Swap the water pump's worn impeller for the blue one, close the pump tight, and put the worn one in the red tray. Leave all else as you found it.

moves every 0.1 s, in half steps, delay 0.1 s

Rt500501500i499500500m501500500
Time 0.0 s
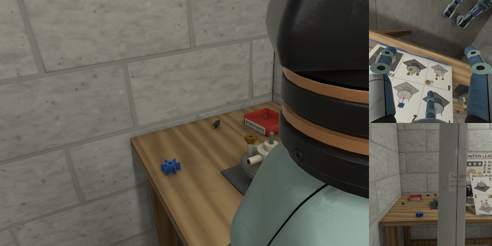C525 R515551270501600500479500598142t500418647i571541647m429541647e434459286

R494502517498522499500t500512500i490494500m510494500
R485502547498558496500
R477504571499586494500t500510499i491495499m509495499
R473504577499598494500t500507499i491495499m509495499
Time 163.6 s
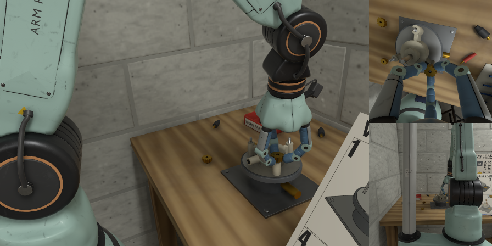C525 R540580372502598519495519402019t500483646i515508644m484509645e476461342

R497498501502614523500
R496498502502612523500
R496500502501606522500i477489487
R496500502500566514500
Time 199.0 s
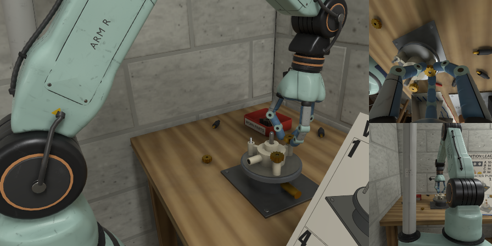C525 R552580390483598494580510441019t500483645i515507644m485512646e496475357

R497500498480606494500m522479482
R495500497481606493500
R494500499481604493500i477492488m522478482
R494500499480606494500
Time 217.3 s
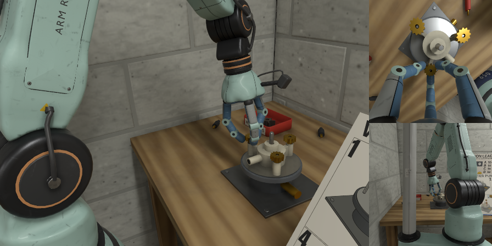C525 R530579394515598487410508457022t500481647i517509647m484509646e475462353

R500500500516606486500t500519490i478488486m520488487
R500498500516608486500t500520489i475487484m522486486
R500498500516608486500t500521488i475487483m523486485
R500498500517608485500i475487484
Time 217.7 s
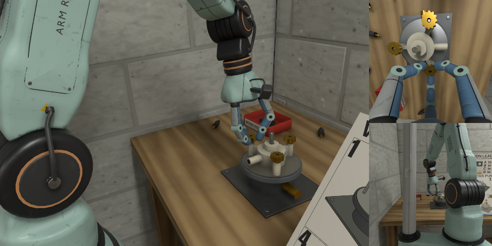C525 R531579394514598487408518535019t500482647i515508646m485509645e475463353

R500498500517606485500m523486485
R500498500517608485500i476487485
R500498500516608486500
R500498500516608486500
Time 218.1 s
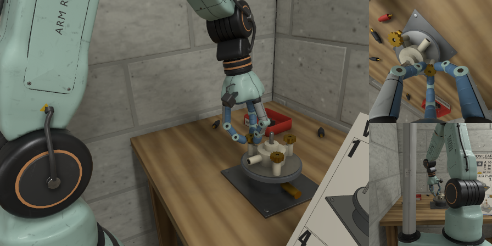C525 R530579394514598488454518587019t500482646i514508645m484509646e475462353

R500498500514608485500t500521488i478487486m524485483
R500500500515608483500
R500500500515608483500
R501498498517606485500
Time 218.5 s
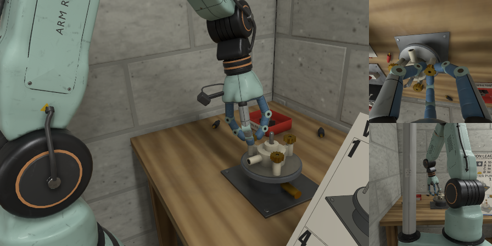C525 R530579394514598487542505590019t500483646i513509645m483509646e475462353

R501500498516606486500
R501500498516608486500
R500500500514608485500i478485486m526485482
R500500500515606483500
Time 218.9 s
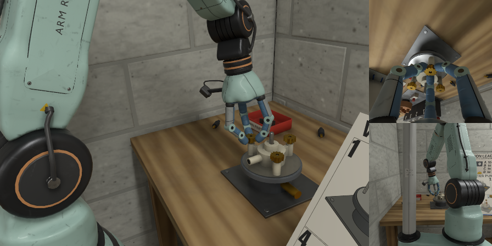C525 R530579394514598488594491533019t500483645i514510645m484509646e475463353

R501500498515608483500
R501500498515606483500
R501500498516606486500t500518491i476484484
R501500498516606486500
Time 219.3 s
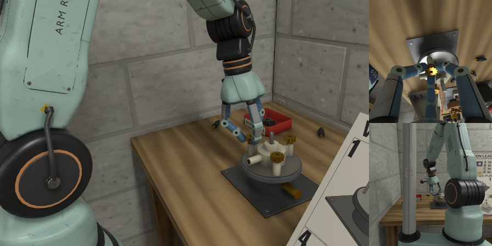C525 R530579394514598487591482463019t500484645i516510646m485510646e475462353

R501500498514608485500
R501500498514608485500i474485483
R501500498514600485500i473486482m522483482
R501500498509562489500
